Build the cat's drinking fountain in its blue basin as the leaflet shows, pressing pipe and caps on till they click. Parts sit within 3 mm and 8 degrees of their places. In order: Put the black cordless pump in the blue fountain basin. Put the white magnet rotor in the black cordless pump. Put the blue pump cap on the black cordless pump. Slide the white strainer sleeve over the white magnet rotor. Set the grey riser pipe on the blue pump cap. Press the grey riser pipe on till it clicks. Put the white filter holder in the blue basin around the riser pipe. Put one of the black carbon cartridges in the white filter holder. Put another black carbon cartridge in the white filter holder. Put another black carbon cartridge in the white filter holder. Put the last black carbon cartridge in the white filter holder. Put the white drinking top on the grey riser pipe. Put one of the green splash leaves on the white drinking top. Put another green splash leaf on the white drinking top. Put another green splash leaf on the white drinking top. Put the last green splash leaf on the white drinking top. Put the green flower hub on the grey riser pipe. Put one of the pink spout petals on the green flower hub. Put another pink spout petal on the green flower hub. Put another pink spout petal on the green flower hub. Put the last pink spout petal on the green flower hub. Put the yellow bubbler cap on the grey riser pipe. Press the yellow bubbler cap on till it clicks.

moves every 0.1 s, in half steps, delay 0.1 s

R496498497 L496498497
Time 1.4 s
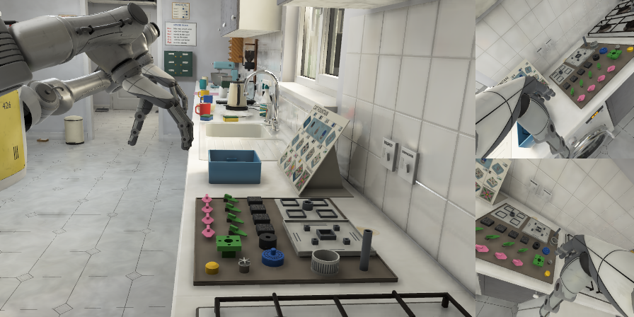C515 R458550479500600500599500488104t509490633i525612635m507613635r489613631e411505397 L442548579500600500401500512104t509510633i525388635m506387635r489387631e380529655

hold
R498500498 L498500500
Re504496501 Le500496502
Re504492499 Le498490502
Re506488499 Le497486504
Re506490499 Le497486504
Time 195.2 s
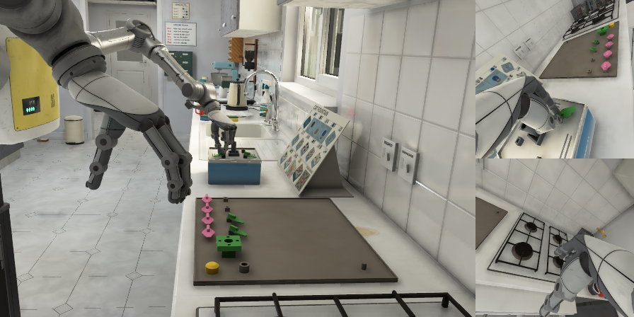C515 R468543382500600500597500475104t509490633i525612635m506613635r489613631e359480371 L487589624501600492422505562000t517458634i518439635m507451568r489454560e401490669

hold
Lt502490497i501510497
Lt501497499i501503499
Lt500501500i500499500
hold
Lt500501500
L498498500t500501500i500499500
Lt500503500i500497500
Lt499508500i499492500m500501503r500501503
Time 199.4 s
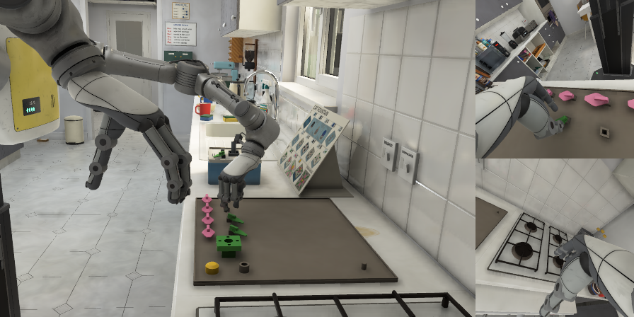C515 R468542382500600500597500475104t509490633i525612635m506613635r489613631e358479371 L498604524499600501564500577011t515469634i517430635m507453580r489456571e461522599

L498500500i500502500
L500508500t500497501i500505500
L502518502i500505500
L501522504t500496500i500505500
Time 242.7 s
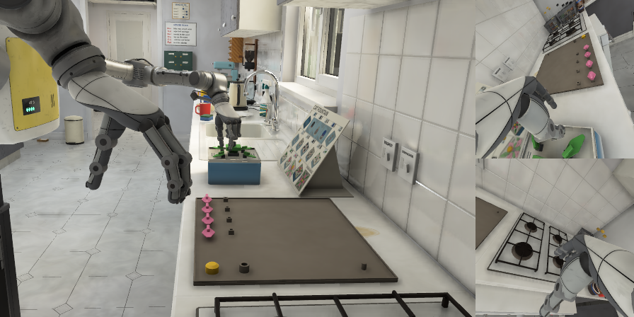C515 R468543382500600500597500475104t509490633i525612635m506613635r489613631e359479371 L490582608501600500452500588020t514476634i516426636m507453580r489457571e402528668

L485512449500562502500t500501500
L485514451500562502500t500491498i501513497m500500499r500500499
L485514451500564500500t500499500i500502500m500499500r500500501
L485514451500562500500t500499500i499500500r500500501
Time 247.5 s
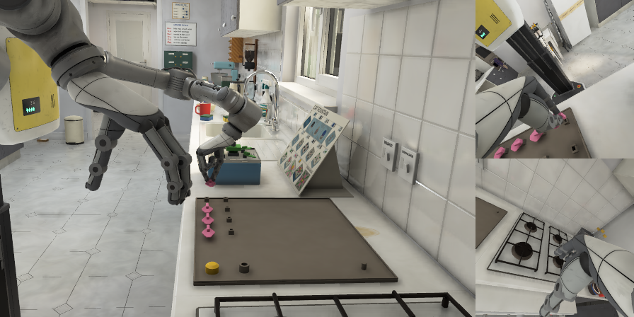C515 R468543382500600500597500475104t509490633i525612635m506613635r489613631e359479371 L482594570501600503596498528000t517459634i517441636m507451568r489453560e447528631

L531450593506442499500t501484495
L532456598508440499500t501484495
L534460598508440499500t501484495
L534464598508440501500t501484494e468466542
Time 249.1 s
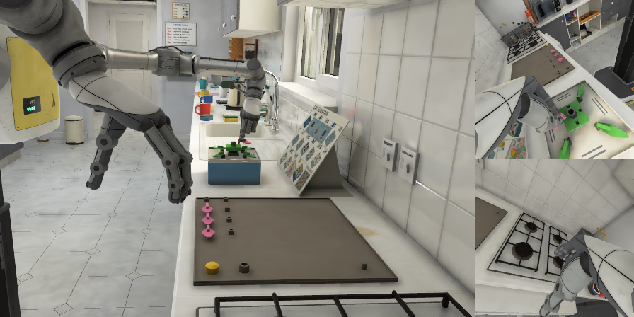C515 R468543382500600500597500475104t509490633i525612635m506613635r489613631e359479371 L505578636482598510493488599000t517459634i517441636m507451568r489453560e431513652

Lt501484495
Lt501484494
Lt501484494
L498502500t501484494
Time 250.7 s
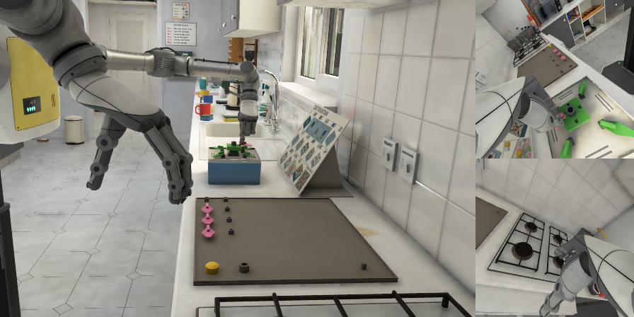C515 R468542382500600500597500475104t509490633i525612635m506613635r489613631e358479371 L505581636497600503491497600000t517459634i517441636m507451568r489453560e423515659

L493498505493500491500t501484495
Lt501484495
Lt501484494
Lt501484494
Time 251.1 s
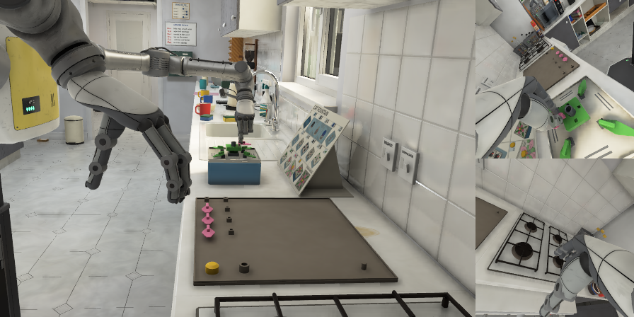C515 R468543382500600500597500475104t509490633i525612635m506613635r489613631e359479371 L505581637500600500491500600000t517459635i517441636m507451568r489453560e421515660

Lt501484494
L496500501501498496500t501484494
L496506499501496492500t501484494
L496510499501496492500t501484494
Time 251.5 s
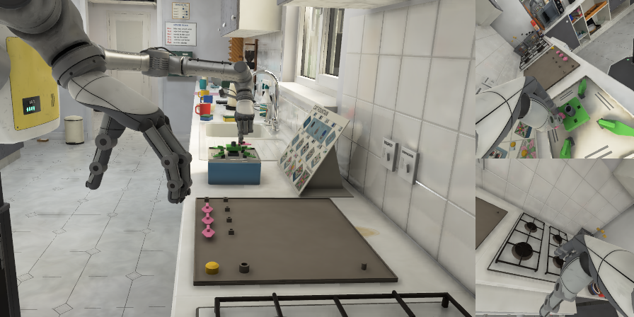C515 R468543382500600500597500475104t509490633i525612635m506613635r489613631e359479371 L505582637503600501489500599000t517459634i517441636m507451568r489453560e419515661

L496508499t501484495
L498504502t501484495
Lt501484494
L498500500t501484494
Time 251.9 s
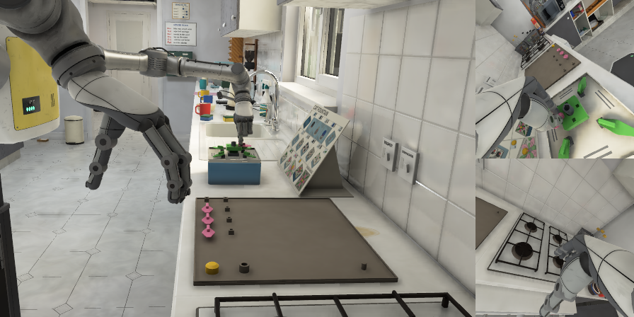C515 R468543382500600500597500475104t509490633i525612635m506613635r489613631e359479371 L505583637505600501489500599000t517459635i517441636m507451568r489453560e418515662

Lt501484494
Lt501484494i503516494
Lt500492497i501508497
Lt500500501i500501500
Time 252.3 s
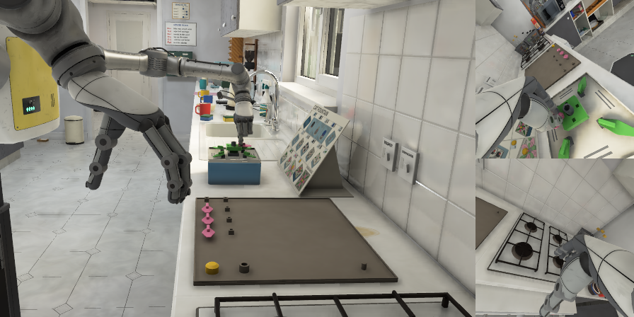C515 R468543382500600500597500475104t509490633i525612635m506613635r489613631e359479371 L505583637505600501489500599000t517460634i517441636m507451568r489453560e418515662

Lt500501500i500499500
hold
Lt500500499i500499499
Lt500501500i500499500
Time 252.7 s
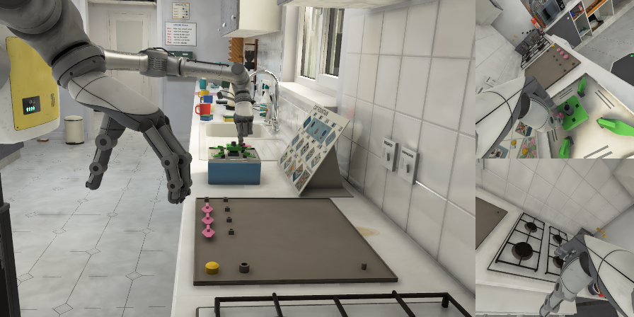C515 R468543382500600500597500475104t509490633i525612635m506613635r489613631e359479371 L505583637505600501489500599000t517462635i517439636m507451568r489453560e418515662

Lt499504500i499495500m500500501
Lt499508499i499490499m500500502r500502505
Lm500501507
Lt499504500i499495500m500501505r500501506
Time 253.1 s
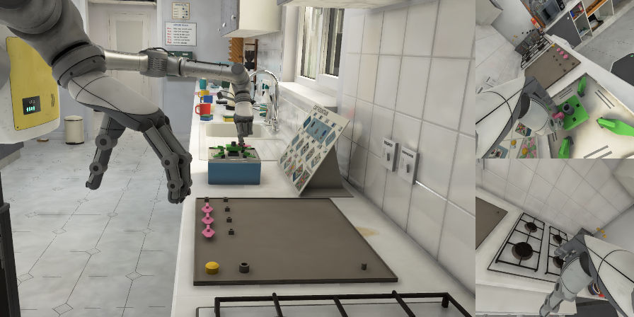C515 R468543382500600500597500475104t509490633i525612635m506613635r489613631e359479371 L505583637505600501489500599011t516468634i517430635m507452571r489455564e418515662

Lm500501507r500501506
Li500501500m500500506
Lt500499500m500500505r500501503
hold
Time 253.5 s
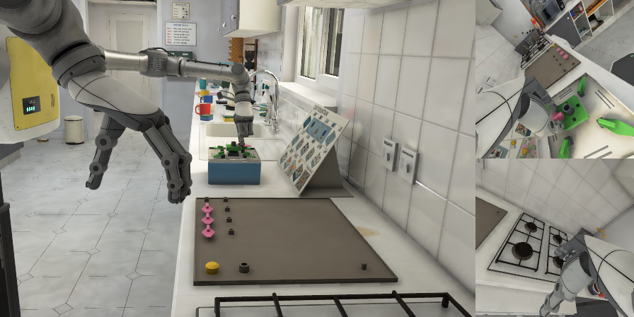C515 R468543382500600500597500475104t509490633i525612635m506613635r489613631e359479371 L505583637505600501489500599012t515469634i516429635m507453579r489456571e418515662

L498496500
Lm499500501
L496496499
L496496501m500500501
L496482499
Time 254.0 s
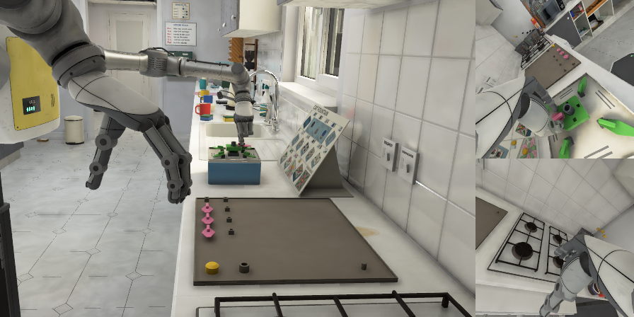C515 R468543382500600500597500475104t509490633i525612635m506613635r489613631e359479371 L505583637505600501489500599011t515469634i516430635m506453580r489456571e418515662

L497460495e502478500
L490452468500512500500
L479466424500534500500
L469490390500552502500
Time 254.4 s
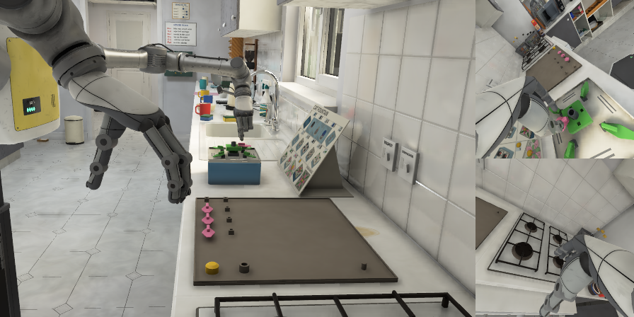C515 R468542383500600500597500475104t509490633i525612635m506613635r489613631e359479371 L503576632505600501495500600011t515469634i516430635m507453580r489456571e419511662

L467510376499560504500e550520465
L466524374499562504500e559526456
L466532374500564502500e560532450
L464534375502564502500
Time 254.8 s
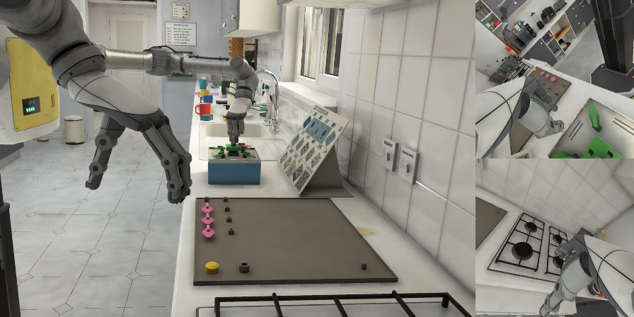C515 R468543382500600500597500475104t509490633i525612635m506613635r489613631e359480371 L497579606503600499538500593011t515469634i516430635m507453580r489456571e429516654

L464532373502562502500
L464534373502562502500
L465534376500562502500e567538413
L465536376500562502500e567534403
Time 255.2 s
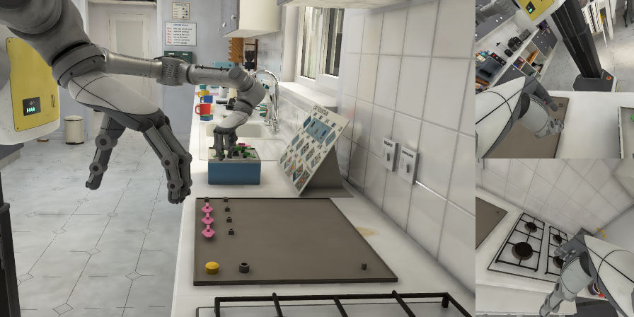C515 R468543382500600500597500475104t509490633i525612635m506613635r489613631e359479371 L490586579502600499576499565011t515469634i516430635m507453580r489456571e442524639

L467536378502560502500e562532394
L467540382502560500500e555536389
L467544390502556500500e547536386
L474546413502544500500e532534402
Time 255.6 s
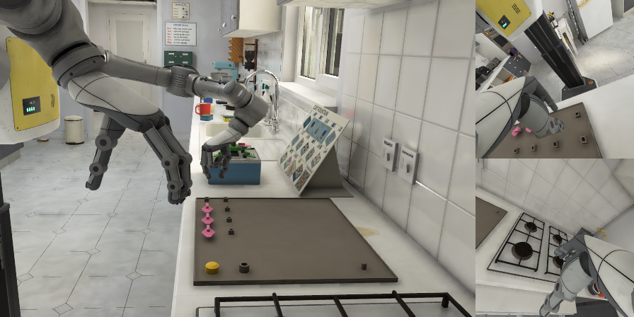C515 R468543382500600500597500475104t509490633i525612635m506613635r489613631e358480371 L483595553500600500597500526011t515469634i516430635m507453580r489456571e454532616

L485544449500524500500e515528436
L491532478
L494514497
hold
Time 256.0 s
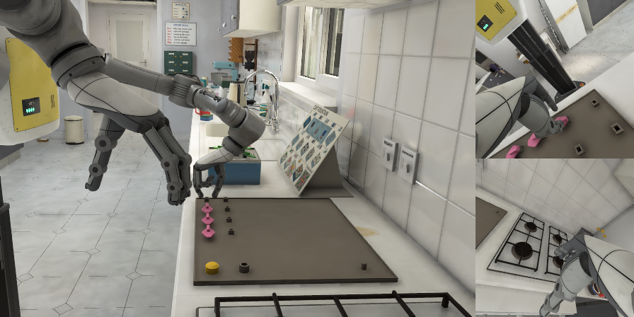C515 R468543382500600500597500475104t509490633i525612635m506613635r489613631e358479371 L481603542499600500599501510011t515469634i516430635m507453580r489456571e456536608

L498498502500500498500
hold
hold
L498510502t501497500i500503500
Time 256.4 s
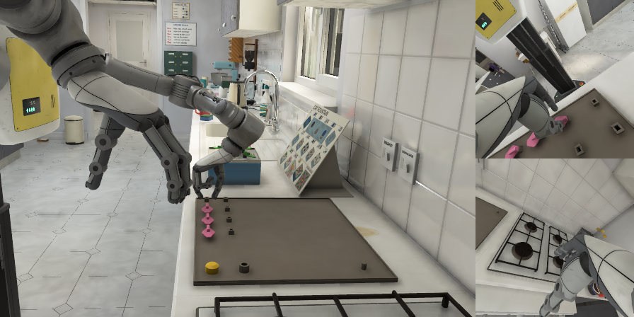C515 R468543382500600500597500475104t509490633i525612635m506613635r489613631e358480371 L481603542500600501599500510011t515469634i516430635m507453580r489456571e456536608

L500520502498502500500t501495500i500504500
L500522502i500504500
L498520502t501496500i501505500
L498514502t501496500i501504500
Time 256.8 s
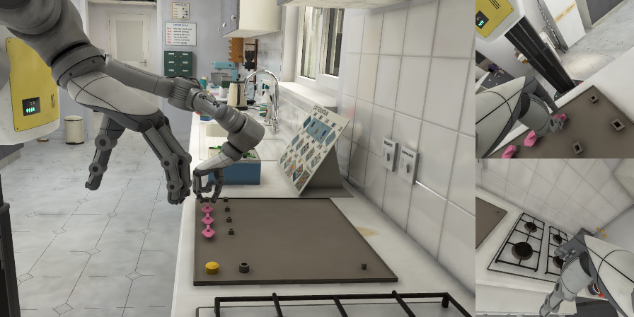C515 R468543382500600500597500475104t509490633i525612635m506613635r489613631e358480371 L481607542500600500600500509004t516464634i517434635m507453580r489456571e455538607

L498508502i500505500
Lt501496500i500504500
Li500505500
Lt500499500i500501500
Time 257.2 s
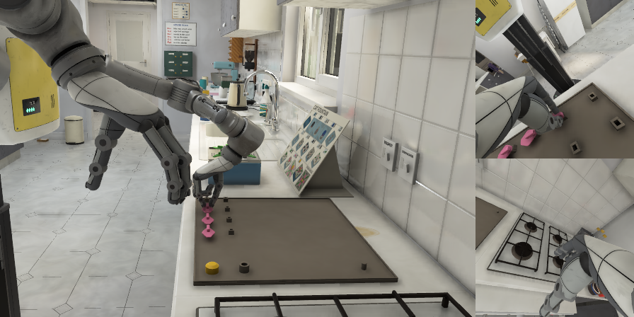C515 R468543382500600500597500475104t509490633i525612635m506613635r489613631e358480371 L481609542500600500600500509000t517460634i517438636m507453580r489456571e455539607

Lt500495498i501506498m500500499
L500502502t501489496i502512495m500500496r500500497
Lt501486495i503516494
Lt501487495m500500496r500500497
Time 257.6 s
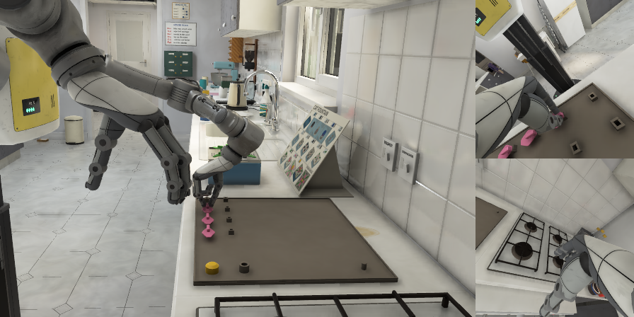C515 R468543382500600500597500475104t509490633i525612635m506613635r489613631e359480371 L481609542500600500600500509000t517459634i517439636m507453578r489456569e455539606

Lt501487495m500500497r500500497
Lt501487495m500500497r500500497
Lt501487496m500500497r500500497
L499500504t501487496m500500497r500499497
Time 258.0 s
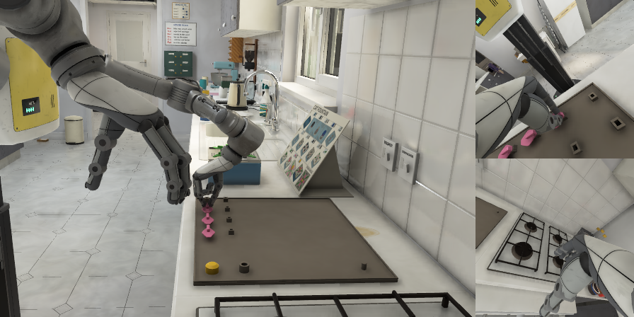C515 R468543382500600500597500475104t509490633i525612635m506613635r489613631e359480371 L481609542500600500600500509000t517458633i518439636m507453574r489456565e455539606

L499496504t501487496m500500497r500499497
L500488502t501487495m500500497r500499497
L498478502t501487495m500500497r500499498
L497468504t501487495m500499498r500499499
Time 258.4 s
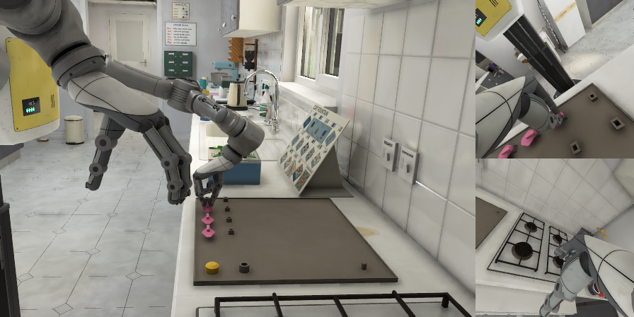C515 R468543382500600500597500475104t509490633i525612635m506613635r489613631e359480371 L481608542500600500600500509000t517458634i518439636m507453570r489455561e455538607

L499456508500496500500t501488496m500499498r500499499
L500450516502486500500t501487495
L503450535502466498500t501487495
L506454553502448498500t501487495e479470572
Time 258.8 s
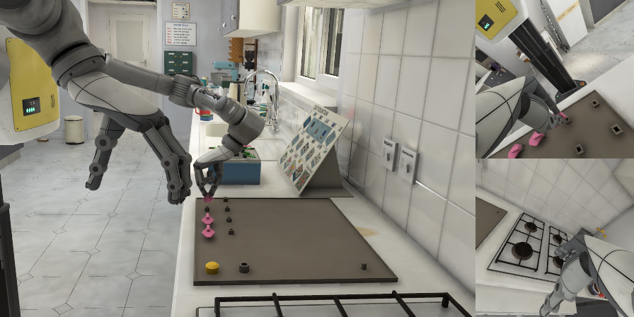C515 R468543382500600500597500475104t509490633i525612635m506613635r489613631e358480371 L481598544500600501599499517000t517459634i518440636m507452568r489454560e454533614

L509462566502438500500t501487495e472472579
L510466570502436500500t501487495e464476582
L510472570502436500500t501487495e458478581
L510474570504436503500t501487495
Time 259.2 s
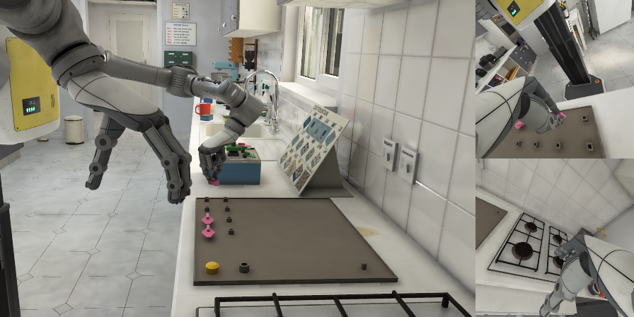C515 R468543382500600500597500475104t509490633i525612635m506613635r489613631e358479371 L483590558501600504581497558000t517459634i518440635m507452568r489454560e447527632

L510478572504436503500t502487496
L512480572502438500500
L511480574502438500500
L511480574502438502500
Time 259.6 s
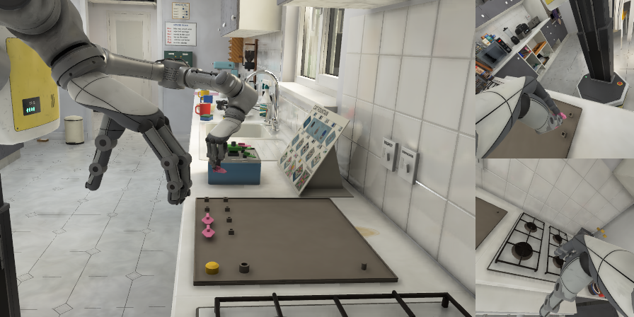C515 R468543382500600500597500475104t509490633i525612635m506613635r489613631e358479371 L486586573497600506546496589000t517459634i518440635m507452568r489454560e435522648

L511482574502438502500
L510482572502436502500e446466549
L510482572502436502500e447460545
L511480574502438502500
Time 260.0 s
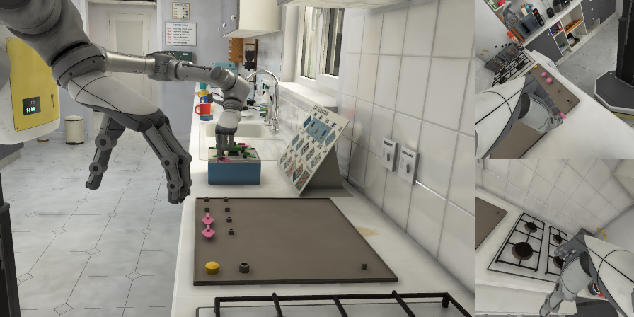C515 R468543382500600500597500475104t509490633i525612635m506613635r489613631e359479371 L488582588492600505500495600000t517459634i518440635m507452568r489454560e423514659

L511480574501438504500
L511480574501438504500
L509482574501438504500
L511482574500436502500
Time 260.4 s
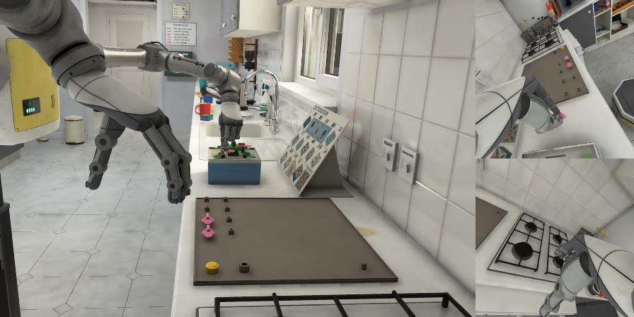C515 R468543382500600500597500475104t509490633i525612635m506613635r489613631e359480371 L491578604487599502456492589000t517459634i518440635m507452568r489454560e412507666

L509482574500436502500
L509482574499438504500
L509484574499438504500
L509486574499436504500
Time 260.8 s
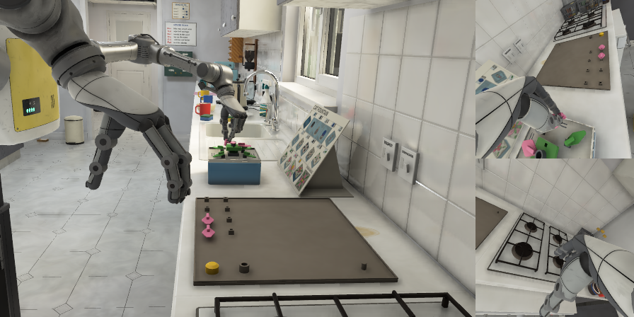C515 R468543382500600500597500475104t509490633i525612635m506613635r489613631e359480371 L494574619485599495420491560000t517459634i518440635m507452568r489454560e402501670

L509488574499436504500
L509492574500436502500
L509500574498438502500
L508510570498442502500
